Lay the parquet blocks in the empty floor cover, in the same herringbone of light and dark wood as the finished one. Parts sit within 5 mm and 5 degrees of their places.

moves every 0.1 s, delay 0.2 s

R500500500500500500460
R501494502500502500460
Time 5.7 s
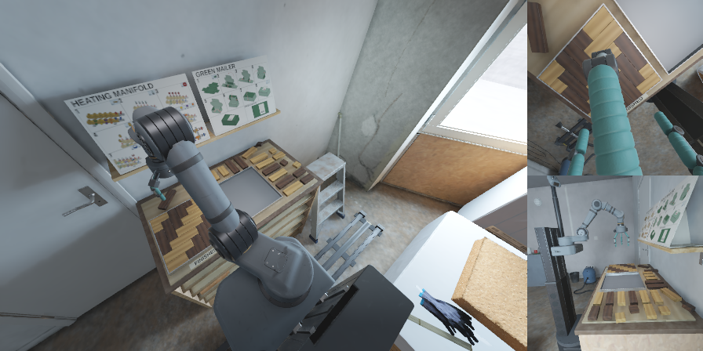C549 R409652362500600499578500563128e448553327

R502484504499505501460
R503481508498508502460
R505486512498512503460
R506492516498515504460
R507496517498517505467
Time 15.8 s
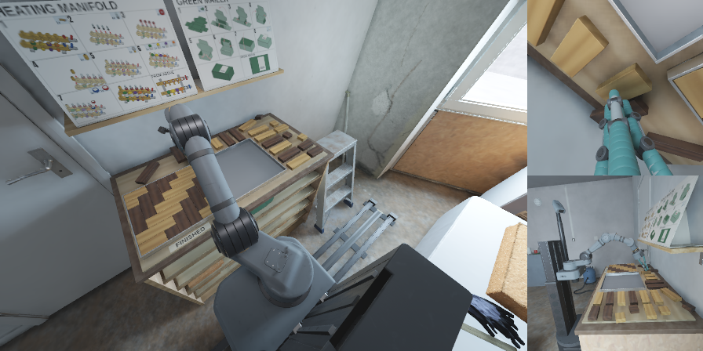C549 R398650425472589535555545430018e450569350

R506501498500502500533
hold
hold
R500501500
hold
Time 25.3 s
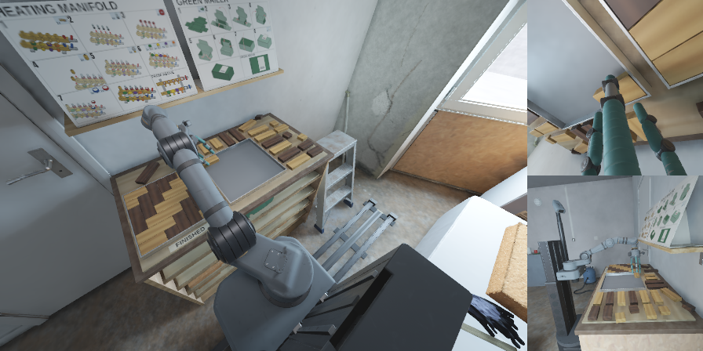C549 R426650414536589527430545444061e437582348

hold
R500495501
R501489501500499500503
R502485504500495500500
R504486507500491500500
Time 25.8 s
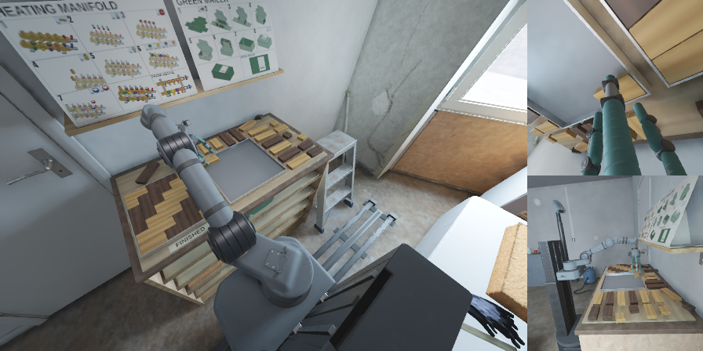C549 R425649414536589528430545444061e437582348

R506490511500488500500
R507494513500485500500
R508498515500483500500
R509499516500482500500
R509499517501481500500
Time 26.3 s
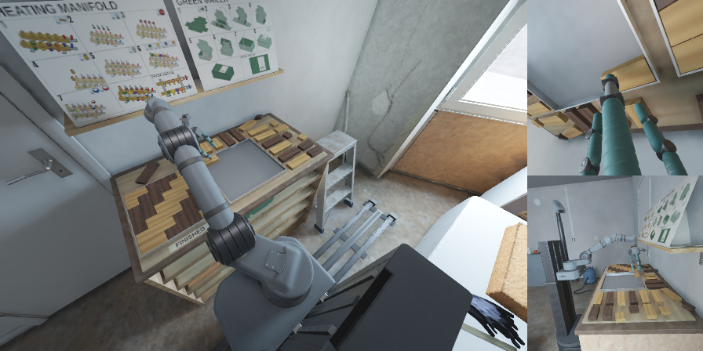C549 R428644419529589534444545431064e441575347

R509500517501481500500
R509500516500481500500
R509499517500481500500
R510499518500482500500
R509499518500482501500
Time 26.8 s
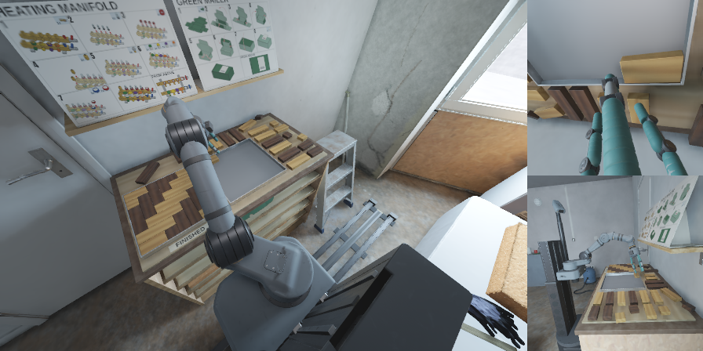C549 R433644428515589542471545416064e449569346

R509500517500481501500
R510500517501481500500
R509500517501481500500
R509500517500481500500
R509500518500481500500
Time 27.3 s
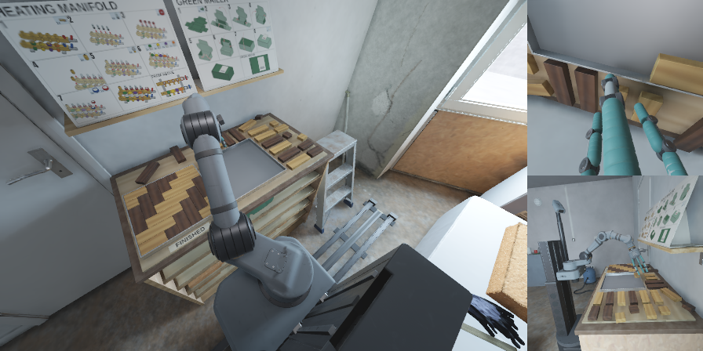C549 R438644438500589545501545411064e458566350

R509500518500481500500
R509500518500481500500
R509500518500481501500
R509501518500481501500
R509501517500481500500
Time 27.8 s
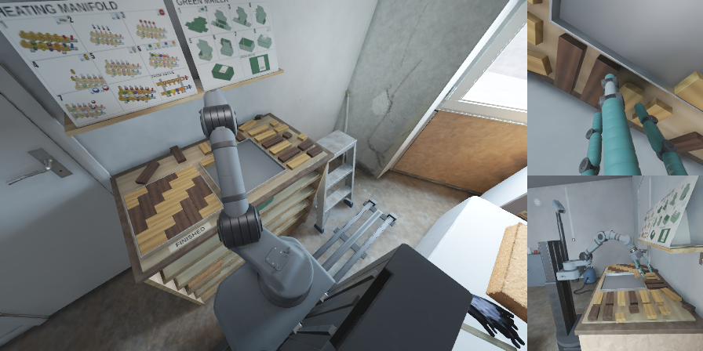C549 R442643446486589543529545416064e468566359

R508504515500483500500
R507507513500485501500
R505510510500489501500
R503511507500494500500
R500508503500497500500
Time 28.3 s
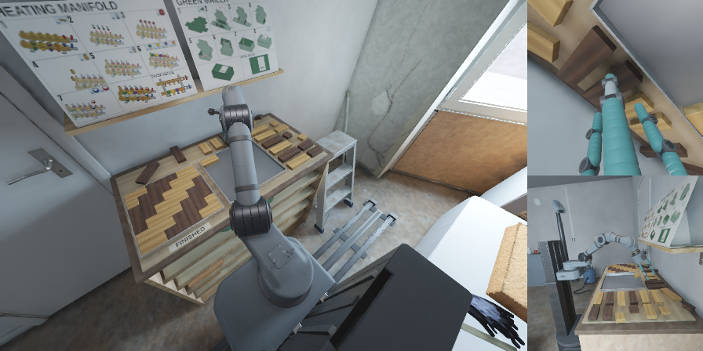C549 R446645455473589536554545429064e478571371

hold
hold
hold
hold
B500494500
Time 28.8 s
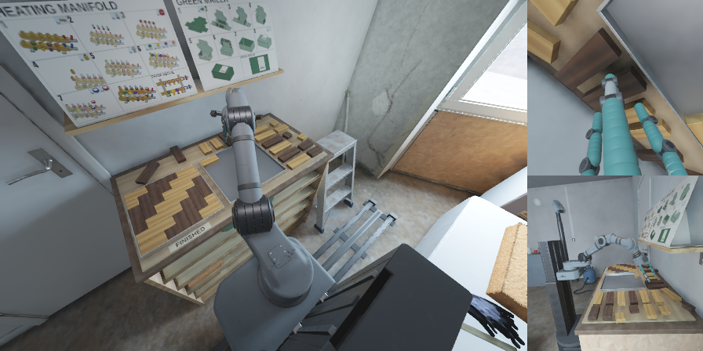C549 R447648456470589534558545432064e480574374

B500484500
B500472500
B499461500
B499452500
B500444499
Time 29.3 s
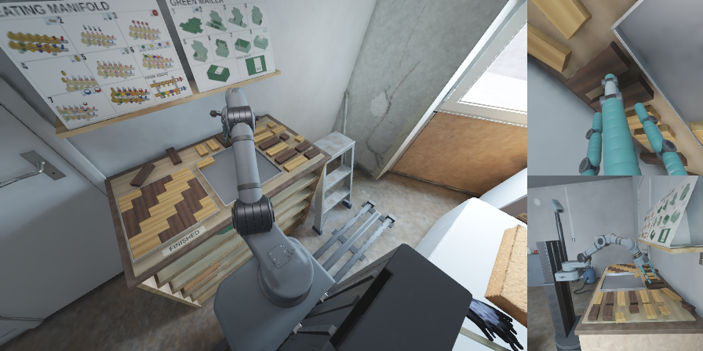C549 R447648456471589534558545432064e479574373

B500438499
B499435500
R501500500 B499433500
B500433500
B500435499
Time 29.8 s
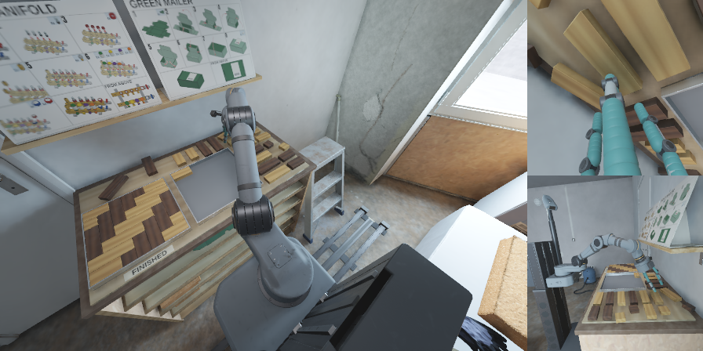C549 R447648456470589534558545432064e477574371

B499440499
B499447500
B500455500
B500464500
B500474500
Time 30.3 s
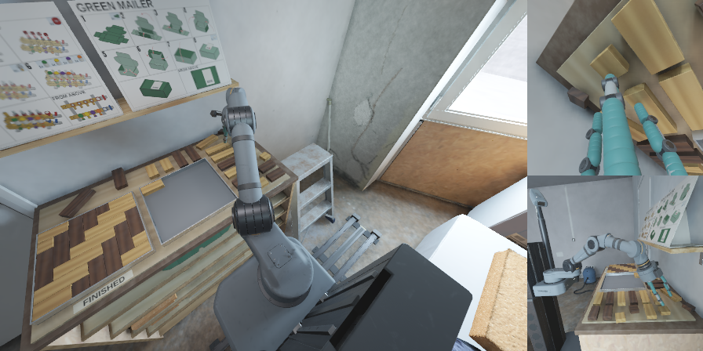C549 R447648456470589534558545432064e478574372

B500486500
hold
hold
R498503499 B500500500
R500508499
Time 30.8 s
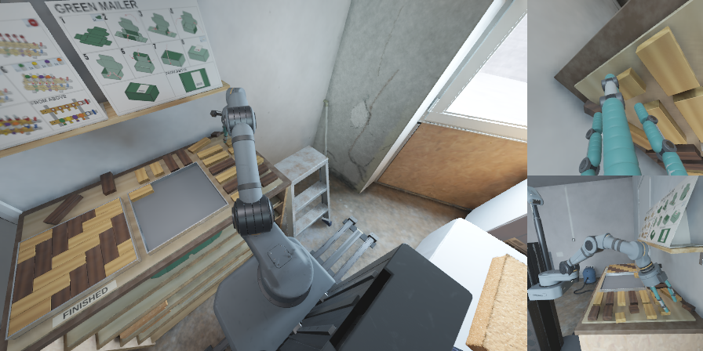C549 R447648456470589534558545432064e480574374

R501512499
R500512500
R499509499
R500504500
R500501500
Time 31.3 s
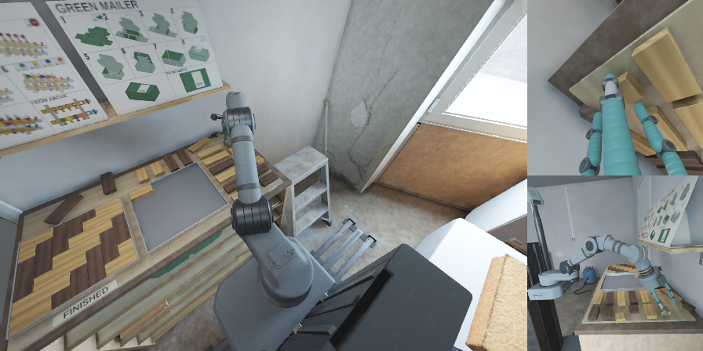C549 R447652456470589534558545432064e480575374

hold
R500500500500500500486
R500500500
hold
hold
hold
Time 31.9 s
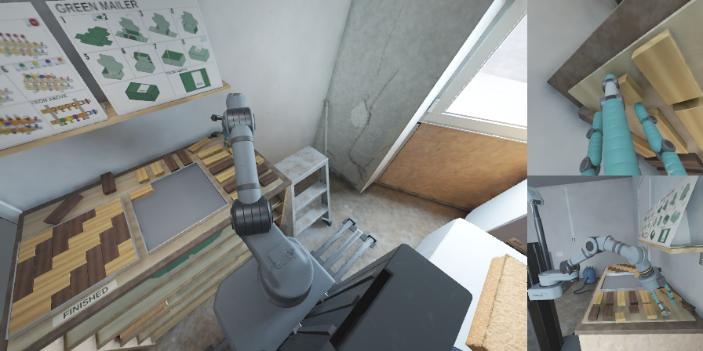C549 R447654456470589534558545432060e480575374

hold
R500499500500500500489
R500494500
R500488500
R499479498
R495474494
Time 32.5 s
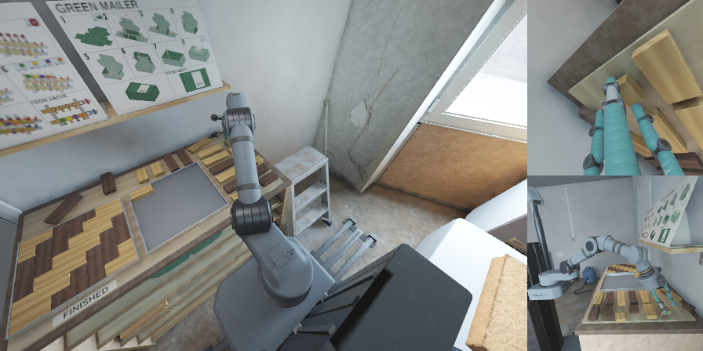C549 R447653456470589534558545432052e480575374

R486476483
R476482471
R467490462500501499500
R464497458
R464500456
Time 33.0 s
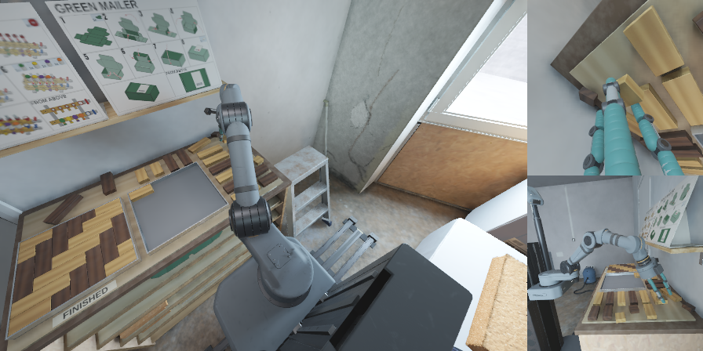C549 R441642449470589534558546433052e476567366

R464500456
R464500456499500500500
R464501456
R464501456
R463500457
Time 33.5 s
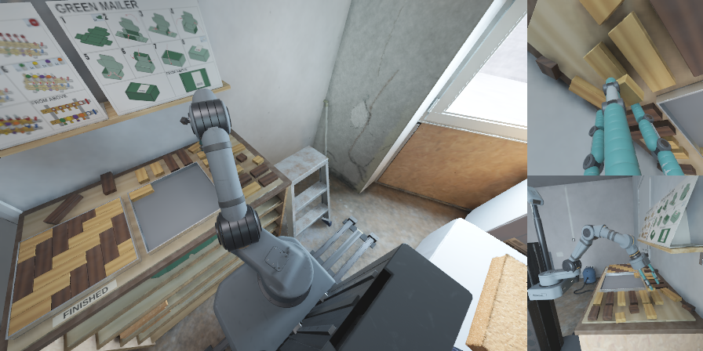C549 R422641426471589535557546432052e465557347

R463499457500501500500
R464500456
R464500456
R463500456
R463500457
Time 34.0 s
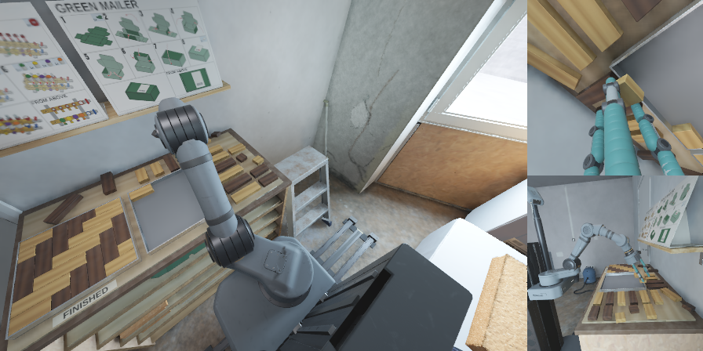C549 R403641402471589535557546431052e454553330

R464500456
R464500456
R463500457500501500500
R463500457
R464501457
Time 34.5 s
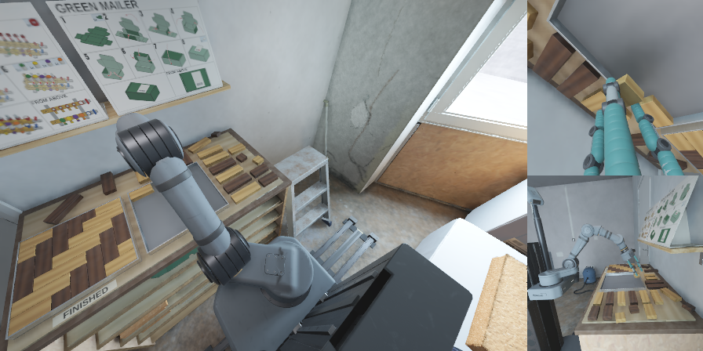C549 R384641378472589535557545431052e445553314

R468504461500500501500
R473508468
R481511478
R489511487
R495507495
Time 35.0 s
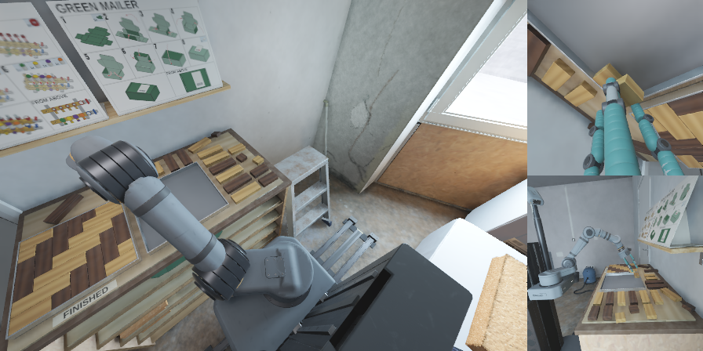C549 R367642357472589536556546431052e435557302

R499502498
hold
hold
hold
hold
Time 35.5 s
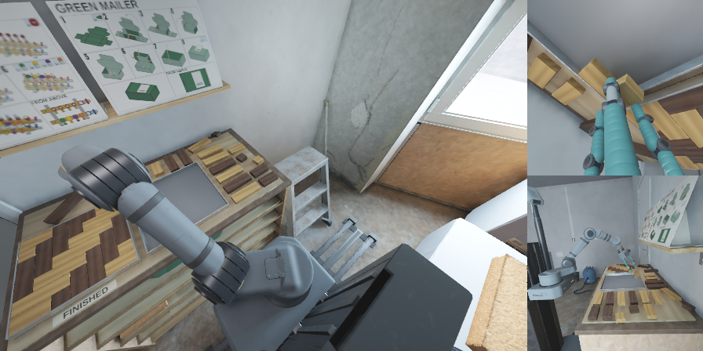C549 R364646354472589536556546431052e433558300

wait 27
R502503500499500499500
R504506500
R503508500
R501508499
R498506500
R496504501
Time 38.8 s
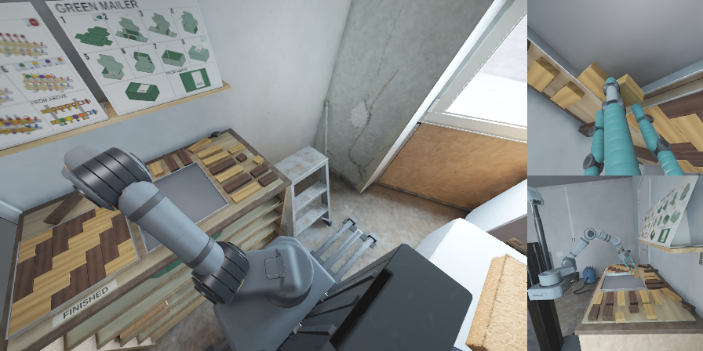C549 R365648354472590535556544430052e433559301

R497503501
R499503501500500500510
R499502500500500500509
hold
R500500500
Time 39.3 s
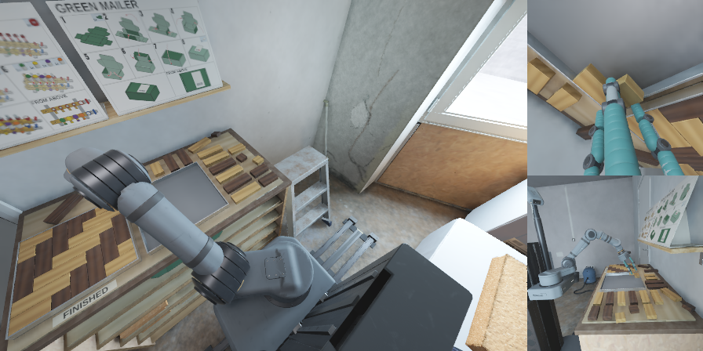C549 R364650354473590535556544430052e431560302

hold
hold
hold
R500495500
R499490502500500500503
R497486509501500501500
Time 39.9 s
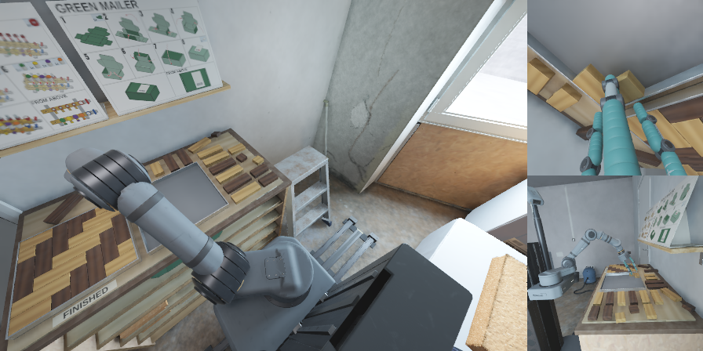C549 R364650354473590535556544430061e431560302

R494486517
R490489528502500501500
R486494536502501502500
R483497542503501503500
R482498545503500503500
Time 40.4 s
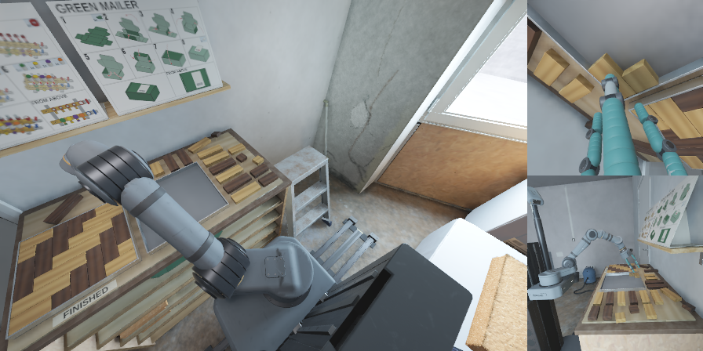C549 R361644359472589536556546431064e431561306

R482499546504500503500
R482500546504501503500
R483502540503501503500
R486504534503500503500
R490505525503500503500
